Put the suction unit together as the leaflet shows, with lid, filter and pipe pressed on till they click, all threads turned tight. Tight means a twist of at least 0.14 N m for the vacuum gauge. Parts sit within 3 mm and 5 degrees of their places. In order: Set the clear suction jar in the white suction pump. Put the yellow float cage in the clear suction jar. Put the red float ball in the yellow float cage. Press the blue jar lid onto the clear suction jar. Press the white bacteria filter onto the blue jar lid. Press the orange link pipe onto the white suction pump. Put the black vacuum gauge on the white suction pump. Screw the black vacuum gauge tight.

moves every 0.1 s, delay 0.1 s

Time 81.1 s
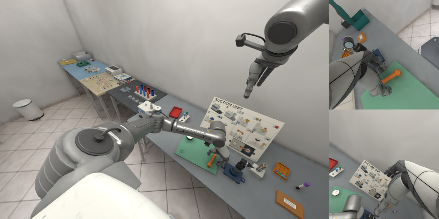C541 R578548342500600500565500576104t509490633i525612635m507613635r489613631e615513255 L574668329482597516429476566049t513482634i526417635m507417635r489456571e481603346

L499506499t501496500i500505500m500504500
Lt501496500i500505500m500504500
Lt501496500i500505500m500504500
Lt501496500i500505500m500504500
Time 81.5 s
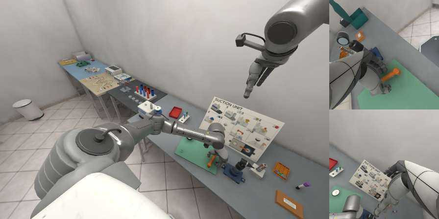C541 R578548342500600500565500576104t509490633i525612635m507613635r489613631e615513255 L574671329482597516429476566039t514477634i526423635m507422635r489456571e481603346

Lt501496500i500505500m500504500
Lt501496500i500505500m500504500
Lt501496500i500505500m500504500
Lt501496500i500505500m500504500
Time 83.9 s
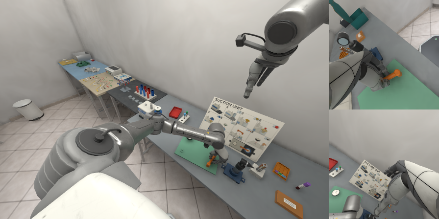C541 R578548342500600500565500576104t509490633i525612635m507613635r489613631e615513255 L574670329482597516429476566008t516464634i526440636m506439635r489455564e481603346

L488470510500493500500t501484494
L478468521500487500500t501484494r500499498
L470471528500485500500t501484495
L467475531500484500500t501484495r500499499
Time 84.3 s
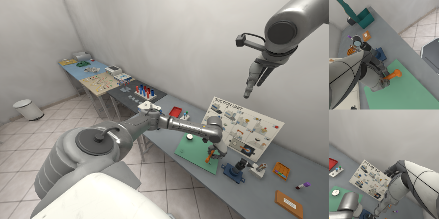C541 R578548342500600500565500576104t509490633i525612635m507613635r489613631e615513255 L567657335480597514420476555008t516464634i526440636m506439635r489454561e469598352

L465478533500484500500t501484495
L465480533500484501500t501483495
L466481533500484501500t501483495
L466481533500484501500t501483495i498509496
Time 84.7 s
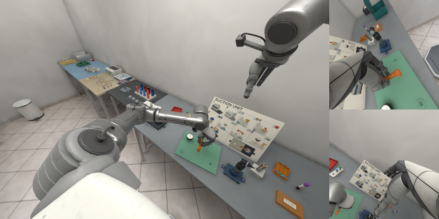C541 R578548342500600500565500576104t509490633i525612635m507613635r489613631e615513255 L552648350478597508409476534008t516464634i526440636m506439635r489453560e452592356

L465481532500485501500t501484494
L465480532500485500500t501483494
L465480533500484500500t501483495
L466480532500484501500t501484495
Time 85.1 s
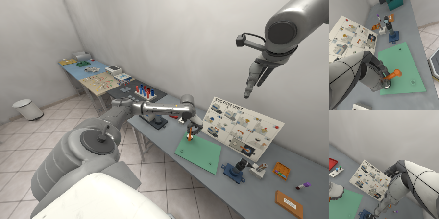C541 R578548342500600500565500576104t509490633i525612635m507613635r489613631e615513255 L537640365477597502403477511008t516464634i526440635m506439635r489453560e436585357

L467480532500484501500t501484495
L467479532500484501500t501483495
L466478532501484501500t501483495
L466478532501485500500t501483495e476476498
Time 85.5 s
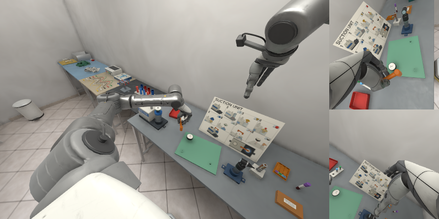C541 R578548342500600500565500576104t509490633i525612635m507613635r489613631e615513255 L522631380476597496404476487008t516464634i526440635m506439635r489453560e423576356

L465479532500485500500t501483495
L465480533500484501500t501483495
L466481533500484501500t501483495
L465482533500485500500t501483495
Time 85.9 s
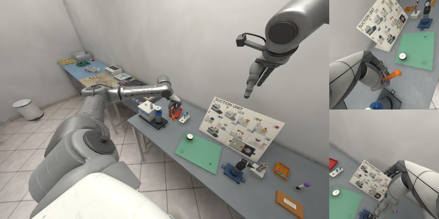C541 R578548342500600500565500576104t509490633i525612635m507613635r489613631e616513255 L507622395478597490410476465008t516464634i526440635m506439635r489453560e414566355

L464484534501485500500t501483495
L464485534501484501500t501483494
L464488534501484501500t501483494
L464492534501484501500t501483494
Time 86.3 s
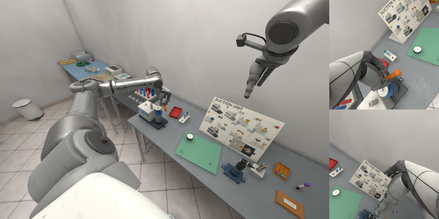C541 R578548342500600500565500576104t509490633i525612635m507613635r489613631e616513255 L491616410480597485421476444008t516464635i526440635m506439635r489453560e408559352

L467500531500485501500t501483495
L472506526500488500500t500483495
L483512515501493500500t500483495
L493515505t500483494
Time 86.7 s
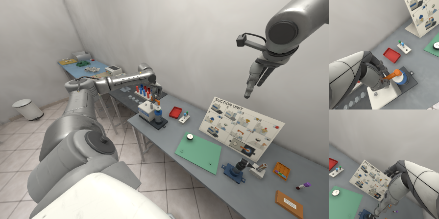C541 R578548342500600500565500576104t509490633i525612635m507613635r489613631e616513255 L478617423484597481434475429008t516464635i526440635m506439635r489453560e407560352

L499511500t500483494
L500505498t500483494
Lt500483495
Lt500483495
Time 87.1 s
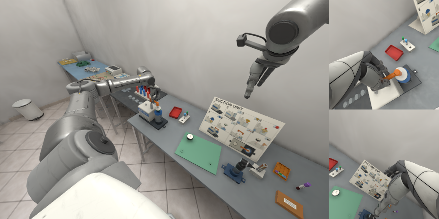C541 R578548342500600500565500576104t509490633i525612635m507613635r489613631e616513255 L477621424484597482434475429008t516464634i526440635m506439635r489453560e407561352

Lt500483495
Lt500483494
Lt500483494
Lt500483494
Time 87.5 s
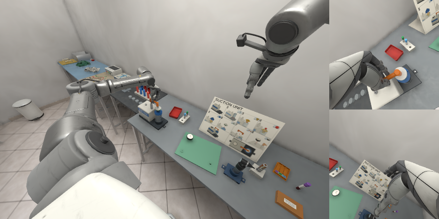C541 R578548342500600500565500576104t509490633i525612635m507613635r489613631e616513255 L477621424484597482434476429008t516464635i526440635m506439635r489453560e407561352

L501498497t500483495
Lt500483495
Lt500483495
Lt500483494
